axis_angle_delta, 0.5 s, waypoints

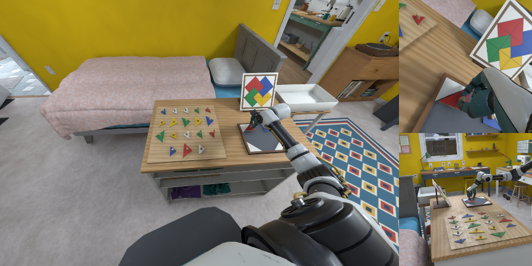R 490 -566 56, 3 7 -100, 93 -38 0, 1, tips 15 35 125, 16 59 126, 6 43 72, -10 40 64, -21 39 57. Base. Camera 100 -37 636, 59 -27 -76, -39 -92 2

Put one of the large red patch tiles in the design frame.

position: 0.0 0.0 -1.4; rotation: 0.74 0.33 -0.58 1.7; gripper: 0.0; thumb: 0.0 0.4 0.0; index: 0.1 -0.3 0.0; middle: 0.0 0.0 0.0; ring: 0.0 0.0 0.0; little: 0.0 0.0 0.1
base: 0.0 0.0 0.1
